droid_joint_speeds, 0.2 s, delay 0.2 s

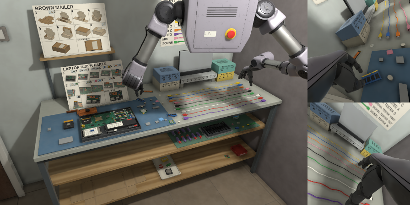R joints -37 43 125 26 -44 13, 320 -370 173, 0 0 -100, 97 25 0, 96, tips 15 -12 123, 26 105 124, 5 106 125, -16 106 122, -40 102 103. L joints -17 28 98 47 -48 -34, 363 376 54, -1 0 -100, -88 48 1, 9, tips 15 -29 124, 22 -64 126, 5 -43 74, -11 -40 66, -27 -38 60. Torso joints 628. Base. Camera -1025 301 814, 86 -2 -52, -2 -100 0

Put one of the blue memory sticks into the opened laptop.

[-0.01, 0.01, 0.00, 0.00, 0.01, 0.01, 0.00, 0.000, 0.000, 0.000, 0.000, 0.000, 0.000, 0.000, 0.000, 0.000, 0.000, 0.000, 0.000, 0.000, 0.000, 0.000, 0.01, -0.07, -0.04, -0.03, 0.02, -0.05, 0.90, 0.000, 0.000, 0.000, 0.000, 0.000, 0.000, 0.000, 0.000, 0.000, 0.000, 0.000, 0.000, 0.000, 0.000, 0.000, 0.000, 0.000, 0.000, 0.00]
